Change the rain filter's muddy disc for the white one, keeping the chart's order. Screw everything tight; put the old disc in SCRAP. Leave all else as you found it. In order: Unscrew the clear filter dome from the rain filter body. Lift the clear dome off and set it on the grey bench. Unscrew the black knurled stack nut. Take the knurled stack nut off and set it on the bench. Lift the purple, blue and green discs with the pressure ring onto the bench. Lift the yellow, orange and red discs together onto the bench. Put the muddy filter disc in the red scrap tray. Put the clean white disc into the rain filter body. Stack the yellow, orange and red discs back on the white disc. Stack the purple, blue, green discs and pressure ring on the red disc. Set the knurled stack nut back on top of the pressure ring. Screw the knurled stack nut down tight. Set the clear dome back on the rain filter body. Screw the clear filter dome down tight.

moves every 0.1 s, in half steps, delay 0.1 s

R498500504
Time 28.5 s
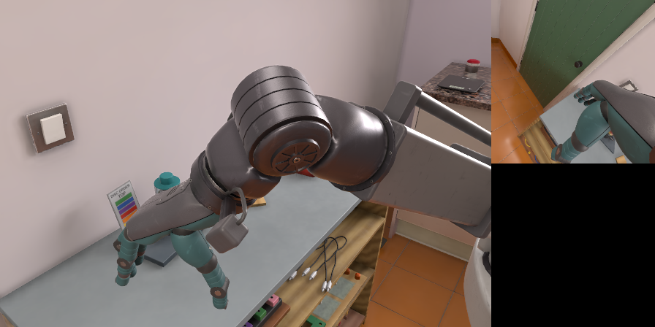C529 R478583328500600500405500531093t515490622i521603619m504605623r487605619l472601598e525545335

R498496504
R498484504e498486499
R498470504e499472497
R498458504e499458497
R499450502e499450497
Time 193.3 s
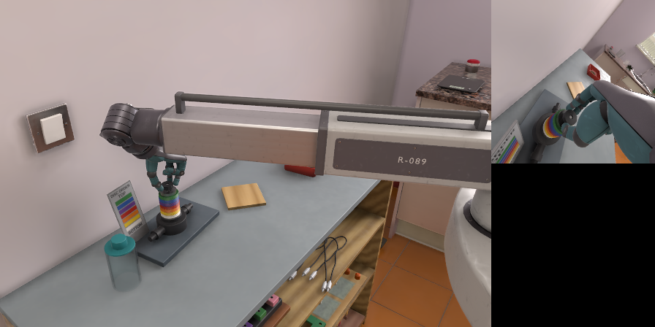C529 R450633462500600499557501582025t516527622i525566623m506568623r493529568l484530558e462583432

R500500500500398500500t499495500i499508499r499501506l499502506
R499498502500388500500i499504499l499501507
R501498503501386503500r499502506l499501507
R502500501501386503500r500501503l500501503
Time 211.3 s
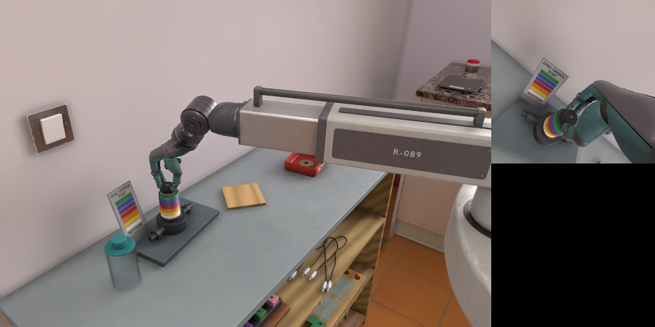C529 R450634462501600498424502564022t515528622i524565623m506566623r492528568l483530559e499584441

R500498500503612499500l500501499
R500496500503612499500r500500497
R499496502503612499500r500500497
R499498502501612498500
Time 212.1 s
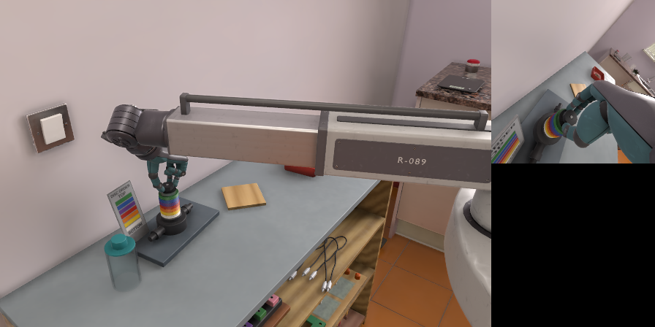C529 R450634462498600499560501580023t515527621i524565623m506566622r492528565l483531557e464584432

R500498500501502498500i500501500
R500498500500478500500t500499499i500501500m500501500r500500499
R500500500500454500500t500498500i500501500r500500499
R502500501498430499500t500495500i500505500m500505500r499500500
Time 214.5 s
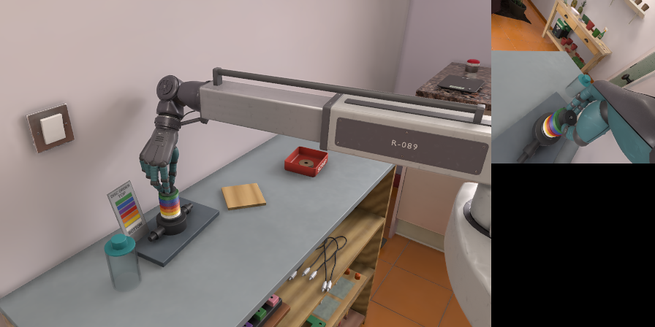C529 R450633462499600500471500404025t515526622i524566623m507566623r491531578l482532570e477584477

R499500502500546500500t500508498i499498499m500499499l501500500
R501500503500570500500t501513497i499497499m500497499r500499496l501500497
R502500501500590500500t502515496i499495498m500495498l502499496
R500498500500604500500t503513497i499494499r500499496
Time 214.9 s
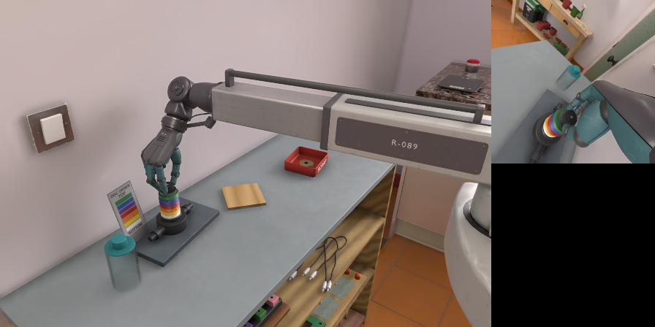C529 R450633462501600500438500422023t514528622i524565623m506565623r491531577l482532568e484584474

R500498500502610501500r500499496l502500496
R500498500502610501500m500495498r500499496l501499496
R500498500501610503500r500499496l501499496
R500498500501610503500r500499496l501499496
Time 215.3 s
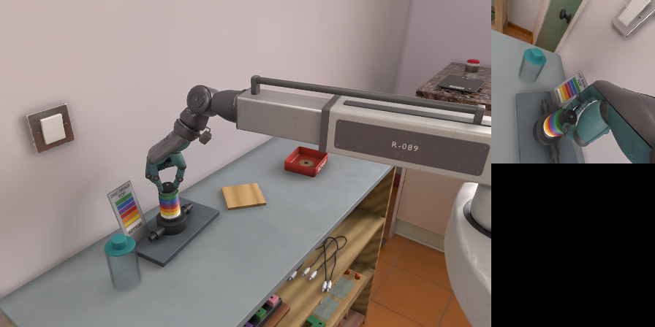C529 R450634462501600499401501489022t515529622i524566623m506566622r491530573l483531563e498584460

R501498498502608501500i499493498r500499496l501500497
R498496499504590502500m499494498r500499496l501500498
R498496499504560502500r500499496l500500498
R498496499502532501500
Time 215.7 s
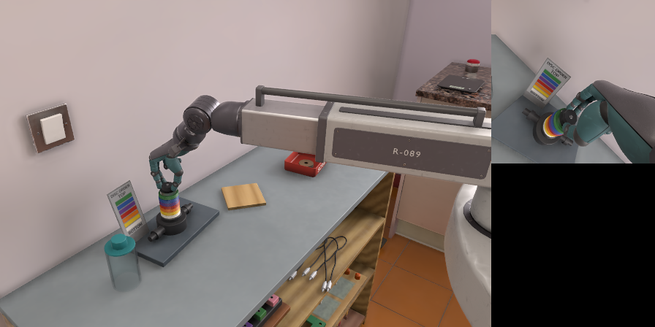C529 R450634462500600499416501555022t515529622i524566623m506566622r491529569l484530559e500584443

Rr500500496l500501499
hold
hold
R499498502500546500500t504511497r500500497
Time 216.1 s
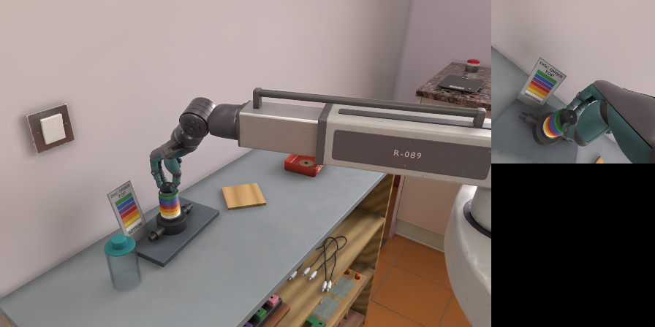C529 R450634462500600499421500562022t514529622i524566623m506566622r492528566l483531557e498584439

R499498502500592500500
R498496499500614500500
R498496499503610499500
R497496501503572499500
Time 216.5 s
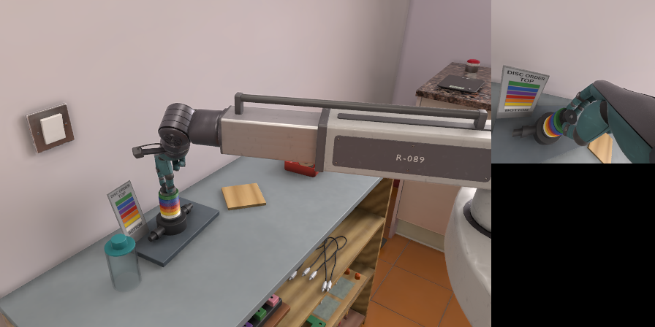C529 R450634462499600498471501596022t516529622i524566623m506565622r492528565l483531557e489584432

hold
hold
hold
R499498502500548500500
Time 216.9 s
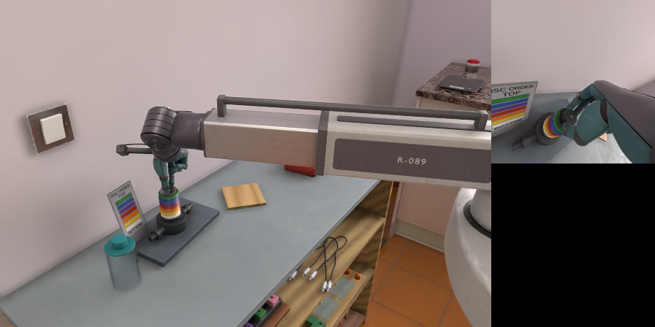C529 R450634462500600499492501600022t515529622i524566623m506565622r492528565l483531557e481584429

R499498502500594500500
R497498501500614500500
R499496502500608500500
R499496502501568498500
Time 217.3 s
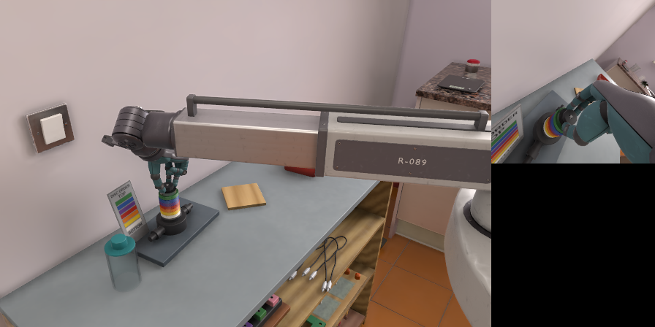C529 R450634461499600499552501586022t515529622i524566623m506565622r492528565l483531557e467584430

R499496502499528497500
hold
hold
Rt502508498i499494499m500496499l501500500
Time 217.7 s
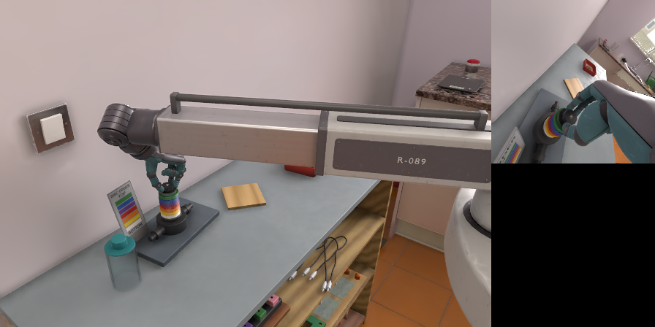C529 R450634462500600499568501573022t515529622i524566623m506565622r492528565l483531557e459584434

R501498503500498500500t501503500i500498500m500499500r500500499l501500500
R501498503500492500500t500499500i500501500m500501500r500500501l500500501
R502498501500484500500r500500501l500500501
R500498500500464500500i500501500m500501500r500500499
R499498502500442500500t500499500i500501500m500501500r500500499
